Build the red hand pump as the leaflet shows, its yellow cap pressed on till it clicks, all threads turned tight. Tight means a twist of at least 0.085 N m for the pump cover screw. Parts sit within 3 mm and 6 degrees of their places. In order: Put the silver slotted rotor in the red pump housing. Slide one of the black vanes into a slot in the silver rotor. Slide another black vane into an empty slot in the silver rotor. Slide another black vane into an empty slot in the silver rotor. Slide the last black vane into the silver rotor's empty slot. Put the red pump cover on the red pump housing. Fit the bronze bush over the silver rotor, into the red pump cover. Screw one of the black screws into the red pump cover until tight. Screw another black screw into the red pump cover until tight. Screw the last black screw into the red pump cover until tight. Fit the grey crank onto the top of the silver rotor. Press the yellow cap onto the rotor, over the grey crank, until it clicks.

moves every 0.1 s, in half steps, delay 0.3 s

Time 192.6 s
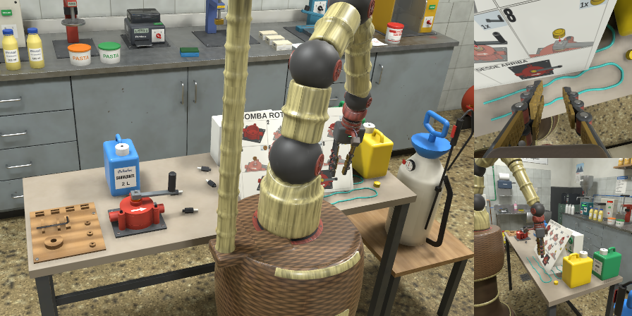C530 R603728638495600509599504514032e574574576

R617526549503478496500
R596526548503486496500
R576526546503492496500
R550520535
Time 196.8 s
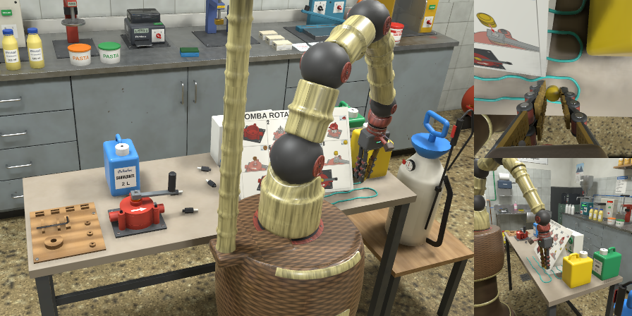C530 R624735644497600508590499543022e588585583

R368472458498468502500
R368470458498468502500
R367470460500468502500
R365472460500470502500
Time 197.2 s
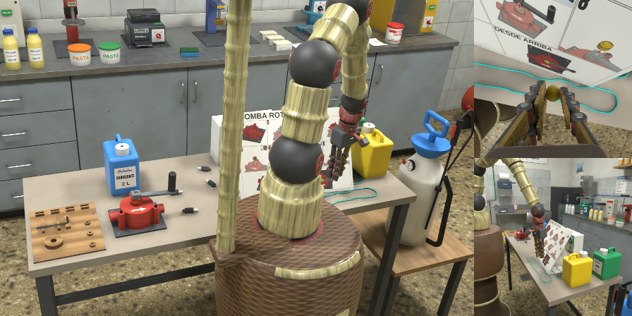C530 R595729634496600505578500563022e573575577

R365474460500470502500
R365472460500470502500
R365472460499470504500
R366472458497468504500
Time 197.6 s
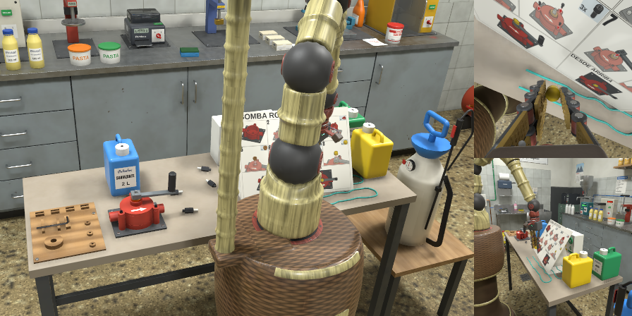C530 R569724626496600504563499578022e559568569

R366472458497468504500
R365470460499468504500
R365470460499470504500
R365472460499470504500
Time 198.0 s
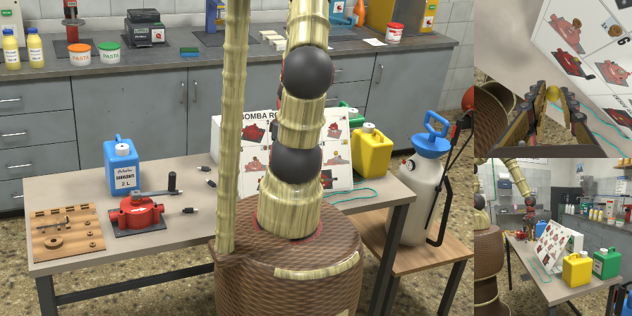C530 R543719618495600503545500589022e546562561

R367472460497470504500
R367472460497468504500
R365472460499468504500
R366472458499468504500
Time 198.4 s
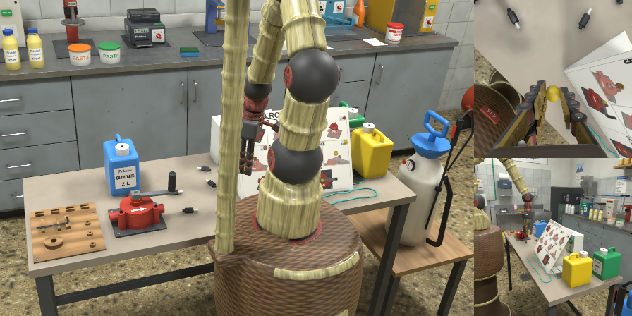C530 R516714610495600502526500597022e537559553

R366472458499470506500
R367472460497470505500
R368476458497470505500
R365486460499468504500
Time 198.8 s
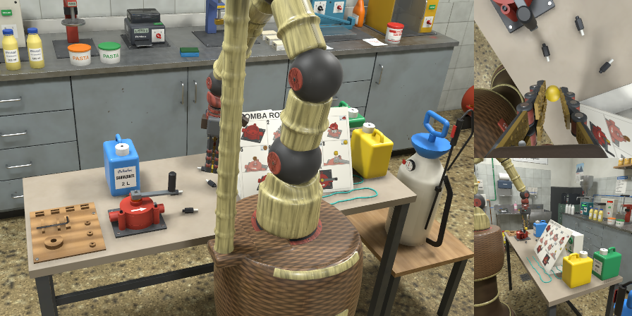C530 R490709602495600500505500600022e529557548

R366498458499468504500
R370518459499468504500
R377534462499470506500
R394540468499474506500
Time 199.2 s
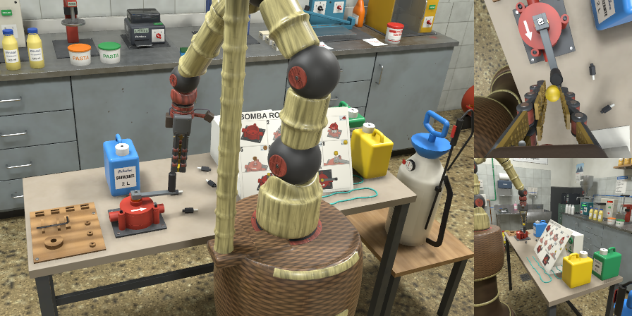C530 R467706595494600499486500599022e520558547

R413534474499478506500
R440522482499484504500
R462514488499490504500
R481504494
